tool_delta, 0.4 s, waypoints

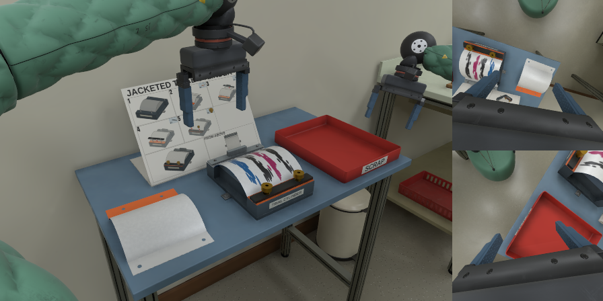R 469 423 924, -28 94 -22, -95 -23 21, 110. L -24 250 598, 0 100 0, -80 0 -60, 110. Base. Camera 597, -1 49 87, 100 2 0

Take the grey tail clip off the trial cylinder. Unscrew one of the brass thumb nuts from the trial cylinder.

R510661550513488545500 L499500500 B500500500
